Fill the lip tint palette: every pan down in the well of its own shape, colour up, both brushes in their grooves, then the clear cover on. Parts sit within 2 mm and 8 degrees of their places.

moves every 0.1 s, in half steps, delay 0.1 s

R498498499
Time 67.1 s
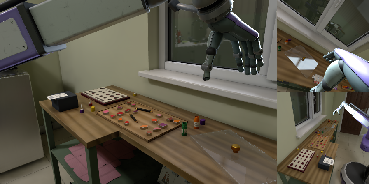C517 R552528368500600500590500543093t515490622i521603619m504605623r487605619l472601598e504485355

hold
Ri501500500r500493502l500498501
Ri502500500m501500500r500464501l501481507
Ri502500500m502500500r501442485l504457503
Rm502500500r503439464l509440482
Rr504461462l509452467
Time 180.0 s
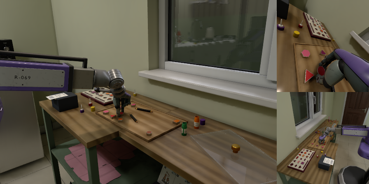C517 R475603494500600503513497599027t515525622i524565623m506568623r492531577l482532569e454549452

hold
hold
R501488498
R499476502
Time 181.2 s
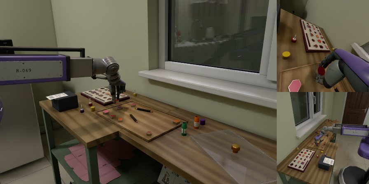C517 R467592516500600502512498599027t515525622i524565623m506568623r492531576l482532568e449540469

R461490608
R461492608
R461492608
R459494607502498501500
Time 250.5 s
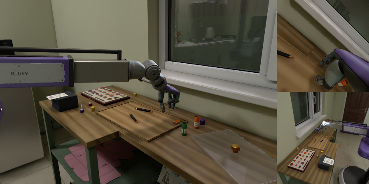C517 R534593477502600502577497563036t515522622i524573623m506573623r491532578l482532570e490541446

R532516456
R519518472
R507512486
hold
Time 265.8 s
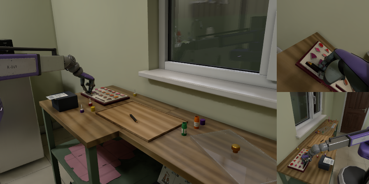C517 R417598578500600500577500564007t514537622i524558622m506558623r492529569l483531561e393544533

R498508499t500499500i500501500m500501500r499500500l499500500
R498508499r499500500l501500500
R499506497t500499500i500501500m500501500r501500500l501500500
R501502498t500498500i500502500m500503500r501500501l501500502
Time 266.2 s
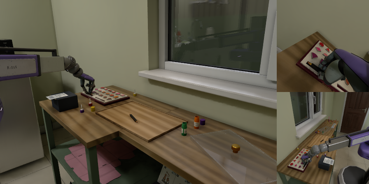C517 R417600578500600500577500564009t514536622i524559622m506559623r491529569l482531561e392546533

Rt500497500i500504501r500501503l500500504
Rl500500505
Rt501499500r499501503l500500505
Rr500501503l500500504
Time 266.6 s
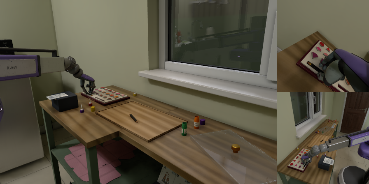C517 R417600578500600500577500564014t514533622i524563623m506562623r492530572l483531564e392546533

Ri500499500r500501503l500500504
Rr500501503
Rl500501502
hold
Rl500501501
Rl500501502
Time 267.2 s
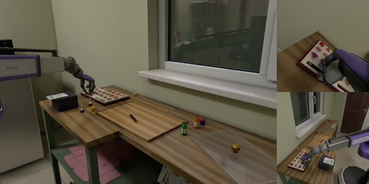C517 R417600578500600500577500564014t515533622i524562623m506562623r491532578l482532569e392546533

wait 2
R503484495
R508470489t500498500i500502500m501502500
R523464469500502500500
R539468448500506500500m500502500
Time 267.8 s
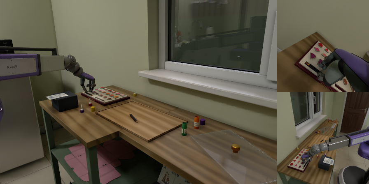C517 R418597577500600500577500564016t515532622i524563623m506563623r491532578l482532570e393544532

R554474427500508500500
R563478414500508500500
R570484406500508500500
R574486403500510500500
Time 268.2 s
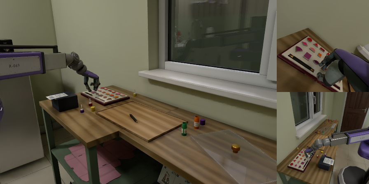C517 R429592563500600500580500560018t515531622i524564623m506565623r491532578l482532570e400540521

R575490404500510500500
R575492404500510500500
R574494403498510499500
R574494401498510499500
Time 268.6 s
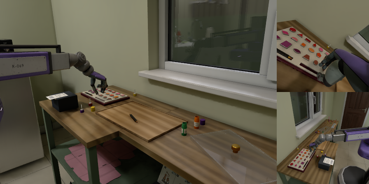C517 R443591545499600501584500555018t515531622i524564623m506565623r491532578l482532570e410538505

R574496401498510499500
R574496401501508498500
R574498403499508497500
R574500403498510499500
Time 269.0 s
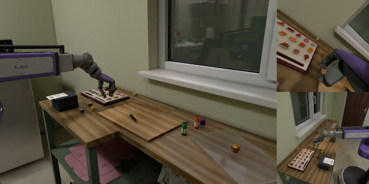C517 R458590526500600501587500550018t515531622i524564623m506565623r491532578l482532570e420538490

R574502403498510499500
R574502401500510500500
R574504401500510500500
R574506403498510499500
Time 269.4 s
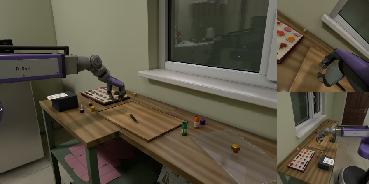C517 R472591507500600501590500544018t515531622i524564623m506565623r491532578l482532570e431538475

R573510405498510499500
R568512409498508499500
R560514421501508498500
R551516434499506497500
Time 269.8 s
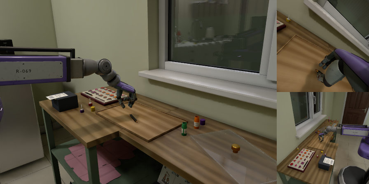C517 R486593489499600500592500539018t515531622i524564623m506565623r491532578l482532570e441540461

R533520454498506499500
R519520472
R509514487
hold
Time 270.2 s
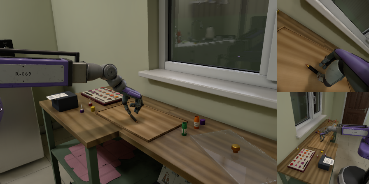C517 R492597481500600500593500536018t515531622i524564623m506565623r491532578l482532570e447543454

hold
hold
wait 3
R497508501
R496518503
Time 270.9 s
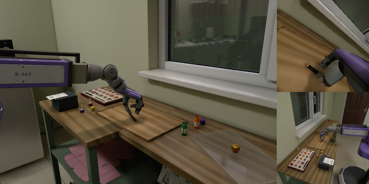C517 R493597481500600500593500536018t515531622i524564623m506565623r491532578l482532570e447543454

R497524501
R498522499t500502500i500499500m500498500
R499516497t500505500i500496500m500495500
R499510497t500505500
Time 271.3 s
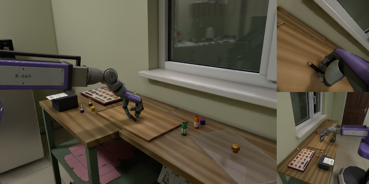C517 R492602482500600500593500536017t515532622i524564623m506564623r491532578l482532570e447547455

Rt500505500i500496499m500495500
Rt500504500i500496499m500495500
Rt500504500m500495500
Rt500499500i500500501m500501500
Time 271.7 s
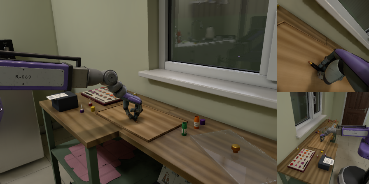C517 R492603481500600500593500536008t515536623i524559622m506558623r491532578l482532570e447548454

Rt501505498i499503501m500498499r500499499
Rt501507497i499502500m500496498r500499496l501500497
Rl501499496
Rt500506498i500498500m500495498r500499496
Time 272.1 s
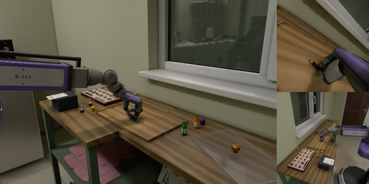C517 R492603481500600500593500536007t516538622i523561623m506558623r491531577l482532568e447548454

Rr500499496l501499496
R500492500r500499496
R500482500r500499496l501500497
R495470504t499505498r500499496
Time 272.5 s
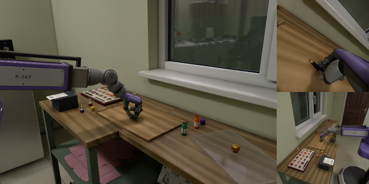C517 R492602482500600500593500536007t516538622i523561623m507558623r492530572l483531564e447548455

R486458513502498501500
R473456533500496500500
R458462555500492500500r500500497l501500500
R443470574500490500500
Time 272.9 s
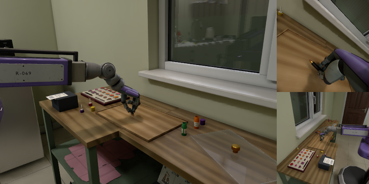C517 R489595486500600500593500537007t516537622i523561623m507558623r492529570l483531562e445542457

R436478584502488501500
R433484589502486501500
R432486591502486501500
R429490592500486500500
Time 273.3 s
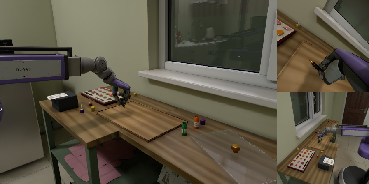C517 R477591503500600500589500545007t516537622i523561623m507558623r492529569l483530561e437539468

R429494592500486500500
R430498590502486501500
R432498591502486501500
R432500591502488501500
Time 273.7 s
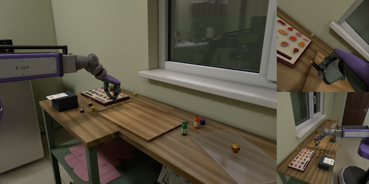C517 R463590521500600499585500553007t516537622i523561623m507558623r492529569l483530561e427538481

R432504591502488501500
R432508586502488501500
R436510584502486501500
R442514576502488501500
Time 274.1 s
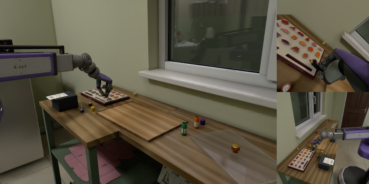C517 R449592538500600500580500559007t516537622i523561623m507558623r492529569l483530561e418539495

R452518561502490501500
R467522541502494501500
R481524524502496501500
R493520510
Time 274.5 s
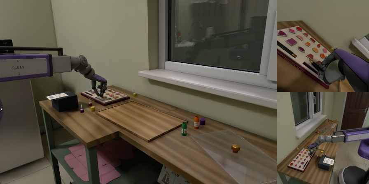C517 R441596550500600500577500564007t516537622i523561623m507558623r492529569l483530561e412542506

hold
hold
hold
hold
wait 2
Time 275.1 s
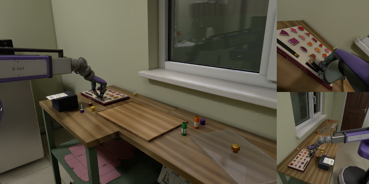C517 R440598551500600500576500564007t516537622i523561623m507558623r492529569l483530561e411544507

R499500497500486500500
R499502497500472500500t499504499i500499500m500496499
R499506497500476500500t500501500m500499500r500500499l500501500
R501508498t500499500i500501500m500501500r500499500l501500500
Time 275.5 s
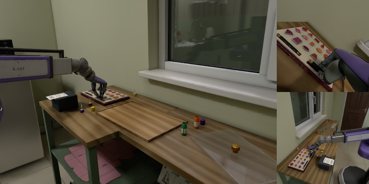C517 R440598550500600500569500573007t515537622i524561623m507558623r492529569l483530561e413544505

R501506498r500500501l500500501
R501504498i500502500m500501499r500501500l500499500
R499502497t500499500m500501500r500500499
Rt500498500i500502500m500502500r500500499
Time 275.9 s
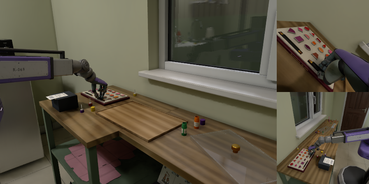C517 R440600550500600500567500574010t516536622i524562623m507559623r492530570l483530561e414546505

Ri500501500
Rt500498500i500499500m500503500r500501503l500500502
Ri500499500r499502505l500502505
Rr499502505l500502506
Rt500499500r499501503l500501503
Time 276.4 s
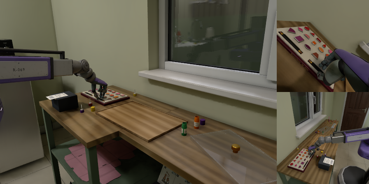C517 R440600550500600500567500574014t515534622i524562623m507562623r492530572l483530563e413546505

Rr500500502l500501502
Rr500500502l500501502
Rr500500502
Rr500500502l500501502
Rl500500502
Rl500500503
R501490498
R502474496
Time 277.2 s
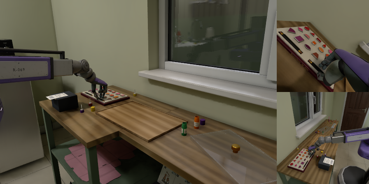C517 R440600550500600500567500574015t515533622i524562623m507563623r491531578l482532569e413546505

R513462484t500497500i500503500m500503499
R528456467500502500500t500493500i500507500m500506499
R548460448t500491500i500509500m500508500
R566464431500504500500i500507500
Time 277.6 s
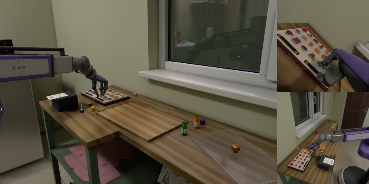C517 R443594548500600500568500574020t515530622i524565623m507566623r491531578l482532570e415541502

R576470420500504500500
R580474413500506500500i500501499
R580478411500506500500
R580482411500506500500
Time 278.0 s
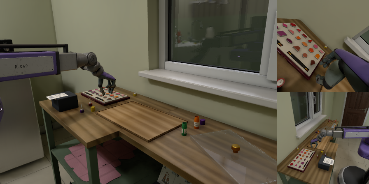C517 R456588534500600500570500572033t515524622i524572623m507571623r491531578l482532570e426536490

R582486412498506499500
R583486410498506499500
R583488410499506497500
R582488412501506498500
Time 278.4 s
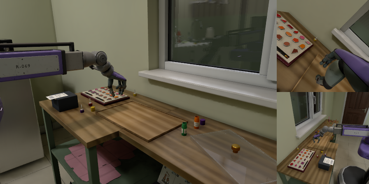C517 R473586517499600500572500569033t515524622i524571623m507571623r491531578l482532570e438534477

R583490410500506500500
R583490410500506500500
R583492410498506499500
R581494409498506499500
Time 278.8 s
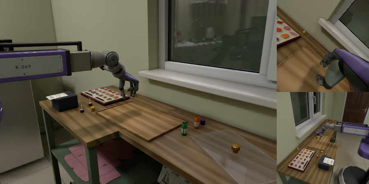C517 R489584500499600501575500566033t515524622i524571623m507571623r491531578l482532570e451533463

R581494409
R581496409500506500500
R582496412499506497500
R582496412499506497500
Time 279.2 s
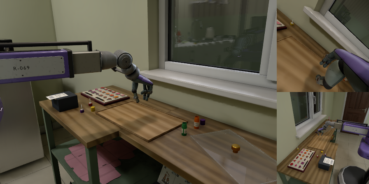C517 R505583483499600500577500564033t515524622i524571623m507571623r491531578l482532570e464532450

R580496411498506499500
R581498409500506500500
R580500411500506500500
R583500410499506497500
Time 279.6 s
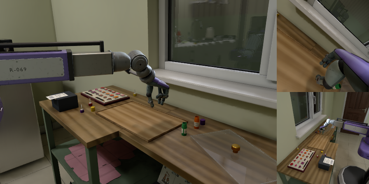C517 R521583466499600500579500561033t515524622i524571623m507571623r491531578l482532570e478532437

R582500412499506497500
R583500410498506499500
R581502409500506500500
R580502411500506500500
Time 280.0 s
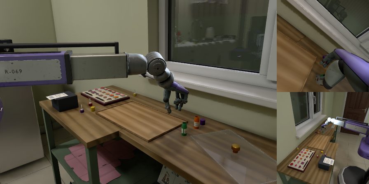C517 R537583449500600500582500558033t515524622i524571623m507571623r491531578l482532570e492532424

R580504411
R582506412498506499500
R582506412499506497500
R580508411499506497500
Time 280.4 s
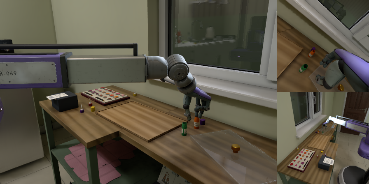C517 R554584431499600501583500555033t515524622i524571623m507571623r491531578l482532570e508533410

R577510414499506497500
R576512416500506500500
R570514424500504500500
R561518435498504499500
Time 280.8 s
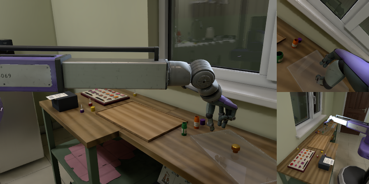C517 R569587415500600501586500552033t515524622i524571623m507571623r491531578l482532570e523535397

R544522451
R527524469
R511518483501502498500
R504510493
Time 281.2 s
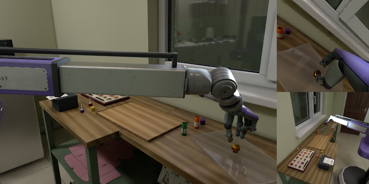C517 R579591404499600500586500550033t515524622i524571623m507571623r491531578l482532570e532539389

hold
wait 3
R497496501
hold
R497496501
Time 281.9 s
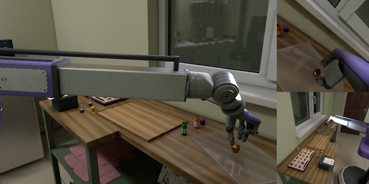C517 R580593404500600500587500550033t515524622i524571623m507571623r491531578l482532570e532541388

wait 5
R496506500
R494516499500502500500
R496524500
R498526499
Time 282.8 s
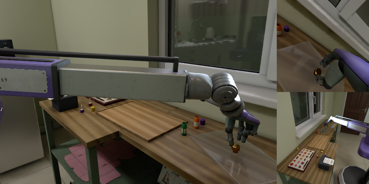C517 R579594404500600500587500549033t515524622i524571623m507571623r491531578l482532570e532542388

R498524499
R498520499t500502500m500498500
R498512499t500505500i500496500m500495500
R498508499i500493500m500495500
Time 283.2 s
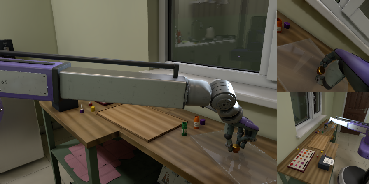C517 R579599404500600500587500549032t515524622i524571623m507571623r491531578l482532570e532546388

Rt500504500i500491500m500494500
Rt500504500i500496500m500494500
Rt500501500i500496500
Rt500506498m499497498r500500498
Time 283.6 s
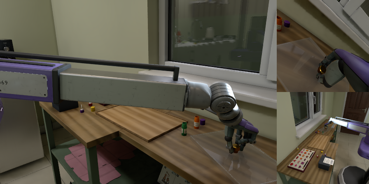C517 R579600404500600500587500549021t515528622i524564623m507565623r491531578l482532570e532547388

Rt501513496i499494499m499494497r500499496l501499497
Rt502518494i499492498m499492496l501499496
Rr500499496l502499496
Rt502518494i499490498m500490497r500499496l502500496
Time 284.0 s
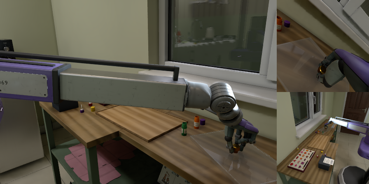C517 R579601404500600500587500549019t515530622i524563623m506564623r491531576l482531567e532547388

Rr500499496l501500496
Rt501518494r500499496l501499496
Ri498491498r500499496l500499496
Rr500499496l500500496
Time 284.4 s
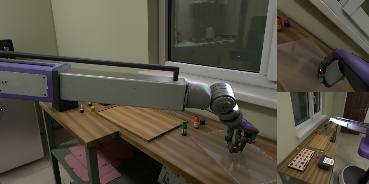C517 R579601404500600500587500549018t515530622i524562623m506563623r492529572l484531562e532547388

Rt501518494i498492498r500499496
R498490499t501517494r500499496
R498476499r500500496l500501498
R498456499
